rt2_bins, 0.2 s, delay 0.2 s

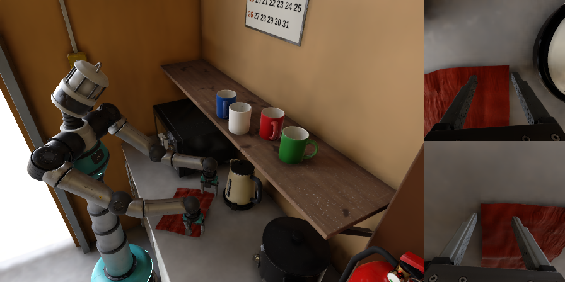R 500 10 27, -4 22 -98, -100 -3 3, 62. L 492 252 25, -6 15 -99, 100 3 -6, 61. Camera 790 -709 1055, -23 79 -57, 96 29 0

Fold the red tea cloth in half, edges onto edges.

0 128 128 125 128 128 128 59 129 128 125 128 128 128 60
